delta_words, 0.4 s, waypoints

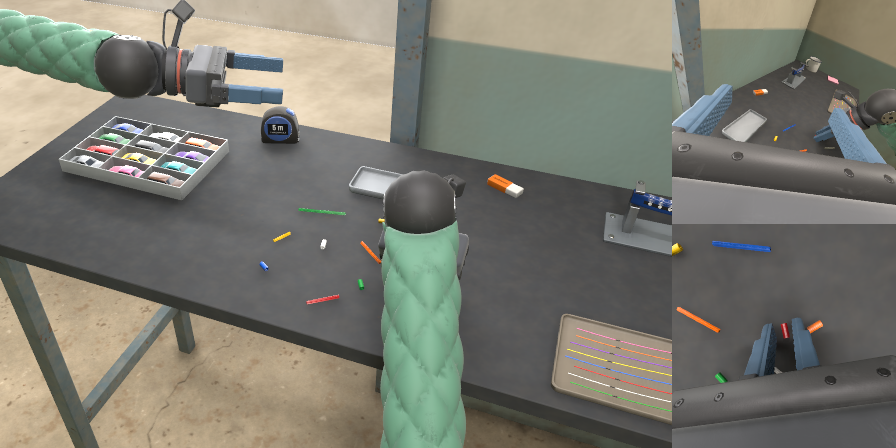R 131 647 695, 16 90 40, 93 0 -36, 20. L -90 421 872, 99 12 6, 6 -7 -100, 110. Camera 662, 0 62 78, 100 0 0

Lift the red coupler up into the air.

R right 1 cw 1 close 20 L right 0
